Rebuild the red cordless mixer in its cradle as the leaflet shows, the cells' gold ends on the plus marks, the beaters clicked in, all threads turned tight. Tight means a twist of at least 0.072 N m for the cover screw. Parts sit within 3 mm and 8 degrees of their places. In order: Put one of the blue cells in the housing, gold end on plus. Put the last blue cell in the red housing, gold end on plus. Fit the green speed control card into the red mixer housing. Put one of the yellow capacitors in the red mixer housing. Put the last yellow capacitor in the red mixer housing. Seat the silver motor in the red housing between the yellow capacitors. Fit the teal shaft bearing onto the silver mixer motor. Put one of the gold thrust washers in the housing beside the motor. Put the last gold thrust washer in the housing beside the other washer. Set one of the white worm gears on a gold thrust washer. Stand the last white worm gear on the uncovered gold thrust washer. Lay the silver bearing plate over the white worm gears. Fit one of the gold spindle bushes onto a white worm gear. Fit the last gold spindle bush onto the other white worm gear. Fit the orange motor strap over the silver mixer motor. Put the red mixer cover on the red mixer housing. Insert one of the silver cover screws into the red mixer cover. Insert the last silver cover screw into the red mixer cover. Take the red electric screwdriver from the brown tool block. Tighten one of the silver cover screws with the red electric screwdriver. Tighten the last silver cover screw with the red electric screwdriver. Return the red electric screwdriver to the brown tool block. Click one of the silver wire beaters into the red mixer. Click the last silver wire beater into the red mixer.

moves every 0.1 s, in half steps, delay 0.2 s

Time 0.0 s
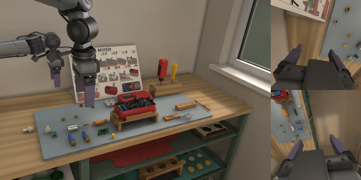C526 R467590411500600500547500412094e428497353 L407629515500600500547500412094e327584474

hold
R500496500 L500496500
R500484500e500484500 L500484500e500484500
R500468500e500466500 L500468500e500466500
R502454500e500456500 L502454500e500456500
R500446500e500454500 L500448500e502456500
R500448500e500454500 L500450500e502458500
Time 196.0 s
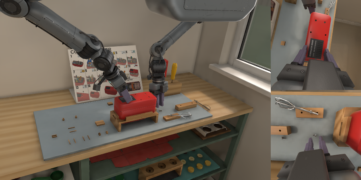C526 R543650513512598486423500436022e583530544 L499623477544587524547500412060e412520431

hold
hold
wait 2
R500498500502514500500
R500494498502530502500
R500494496504548502500
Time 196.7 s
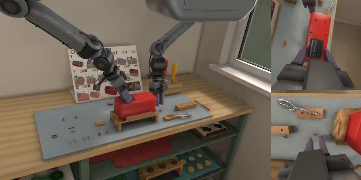C526 R543649513512598486422500437022e584530544 L499623477544587524547500412060e412520431

R498496496506564503500
R497498494508574503500
R497498492510580503500
R499500492510582501500
R499502494508582499500e533522487
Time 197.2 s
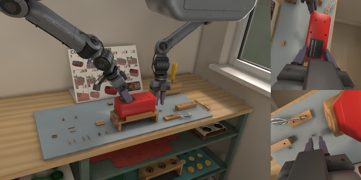C526 R542648512502599487401500488022e597534543 L499623477544587524547500412060e412520431

R499502494508582497500
R501504494508580497500
R503506494506576497500
R502506496505570494500
R500506496505558494500
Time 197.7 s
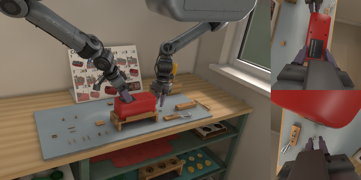C526 R542649510497600496421500561022e604541538 L499623477544587524547500412060e412520431

R500506496504544496500
R502506498502530498500
R502504500500518498500
hold
hold
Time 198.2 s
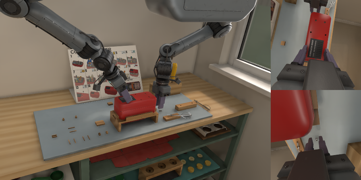C526 R543650509500600500455500589022e605546534 L499623477544587524547500412060e412520431

R500502500500500500500
hold
R500500498
hold
hold
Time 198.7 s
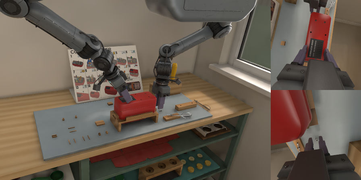C526 R542650509500600500456500590022e605546534 L499623477544587524547500412060e412520431

hold
R500506500500502500500e496496502
R500512502
R498516502500502500500
R498518500500504500500
R498518500
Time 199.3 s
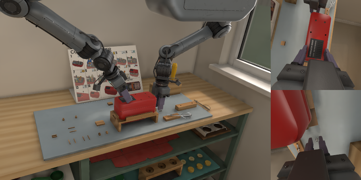C526 R542653510500600500458500591022e604546533 L499623477544587524547500412060e412520431

R500518500
R500516500
R502514500
R500512500
R500508500500500500478
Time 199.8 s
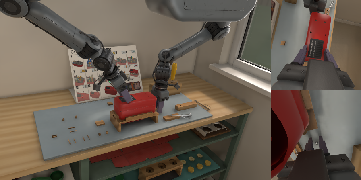C526 R542657510500600500459500591022e603548532 L499623477544587524547500412060e412520431

hold
hold
hold
hold
hold
hold
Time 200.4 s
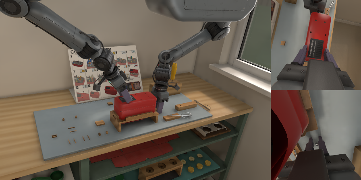C526 R542658510500600500459500591009e603548531 L499623477544587524547500412060e412520431

hold
R500500498
R500486498
R500468498500500502500
R498446500497502508500
R494428497493500513500
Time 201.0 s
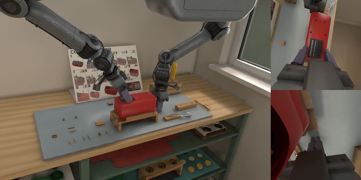C526 R542656509500600500459500591008e604547532 L499623477544587524547500412060e412520431

R485412492487500525500e564460528
R479404484485500535500e580454524
R472406477480500544500
R463412472475500552500
R455424471474506560500
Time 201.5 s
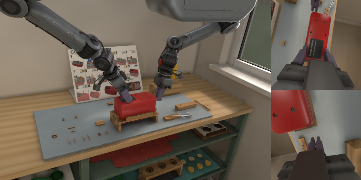C526 R538634507478597490459500591008e623537538 L499623477544587524547500412060e412520431

R451434469476514564500
R451444471480526564500
R450454475482536563500
R452464477488544561500
R454474481494552560500e514562417
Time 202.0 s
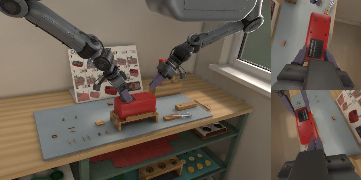C526 R526615499429567480472500596008e643537526 L499623477544587524547500412060e412520431

R457482484501558554500
R461488486506564545500
R465498485507570529500
R469508485504572517500
R477512488503568506500
